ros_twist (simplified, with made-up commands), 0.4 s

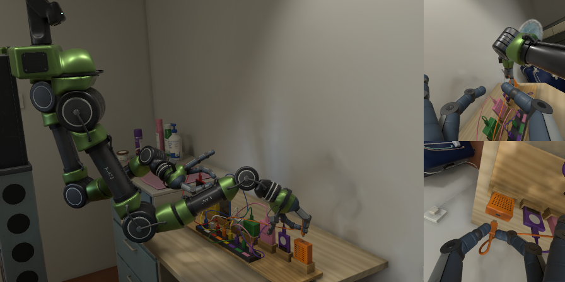R 639 -490 152, 49 -6 -87, -41 86 -30, 52, tips 0 -14 145, 12 102 130, -12 7 141. L 454 -262 291, 70 -72 -4, -59 -54 -60, 66, tips 0 21 146, 12 -103 128, -12 -22 147. Base. Camera -201 -1519 748, 46 86 -23, 88 -48 -5

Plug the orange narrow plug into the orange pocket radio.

right_twist: {linear: {x: 0.003, y: 0.001, z: -0.016}, angular: {x: 0.09, y: 0.04, z: 0.09}}
right_gripper: {position: 0.037}
right_thumb: {thumb_x: 0.000, thumb_y: 0.000, thumb_z: 0.000}
right_index: {index_x: 0.000, index_y: 0.000, index_z: 0.000}
right_middle: {middle_x: 0.000, middle_y: 0.000, middle_z: 0.000}
left_twist: {linear: {x: 0.000, y: 0.000, z: 0.000}, angular: {x: 0.00, y: 0.00, z: 0.00}}
left_gripper: {position: 0.066}
left_thumb: {thumb_x: 0.000, thumb_y: 0.000, thumb_z: 0.000}
left_index: {index_x: 0.000, index_y: 0.000, index_z: 0.000}
left_middle: {middle_x: 0.000, middle_y: 0.000, middle_z: 0.000}
cmd_vel: {linear: {x: 0.000, y: 0.000}, angular: {z: 0.000}}
